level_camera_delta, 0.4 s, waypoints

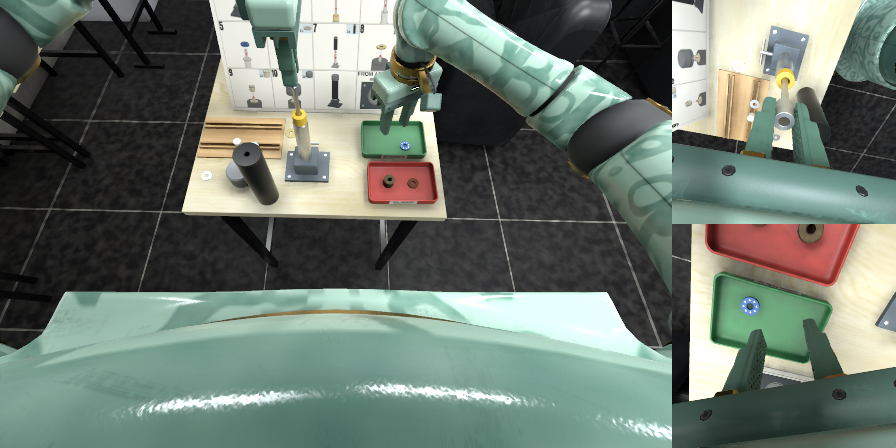R 122 446 398, 0 100 -1, -88 0 -47, 37. L -67 287 354, -1 100 0, -2 0 -100, 17. Base. Head 0 69. Camera 1321, 0 93 36, 100 0 0

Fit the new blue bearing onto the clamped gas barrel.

R543557510501500500500 L502502500500500500495 B500500500
